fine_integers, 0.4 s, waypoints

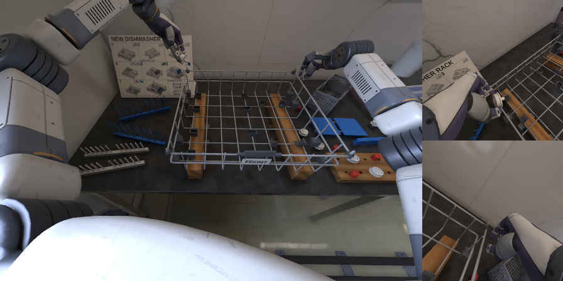R 846 -192 177, 30 9 -95, 92 25 31, 5, tips 15 33 124, 15 61 125, 6 43 74, -10 40 66, -22 39 60. L 669 304 272, -16 -36 -92, -98 0 18, 18, tips 15 -24 124, 15 -67 125, 7 -45 63, -10 -43 56, -22 -42 51. Base. Camera 122 21 514, 59 17 -79, 28 -96 0
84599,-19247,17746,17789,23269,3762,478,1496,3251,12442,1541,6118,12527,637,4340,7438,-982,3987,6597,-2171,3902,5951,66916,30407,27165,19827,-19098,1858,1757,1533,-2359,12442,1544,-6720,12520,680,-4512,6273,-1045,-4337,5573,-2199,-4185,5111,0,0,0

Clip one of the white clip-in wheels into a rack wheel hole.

84503,-19240,16945,17799,23264,3766,494,1492,3236,12444,1496,6150,12529,633,4336,7443,-989,4005,6595,-2154,3904,5960,67892,35638,21233,19970,-15978,2488,231,1686,-3786,12131,1716,-5392,12182,682,-4517,6269,-1067,-4371,5540,-2131,-4103,5093,5,-18,0
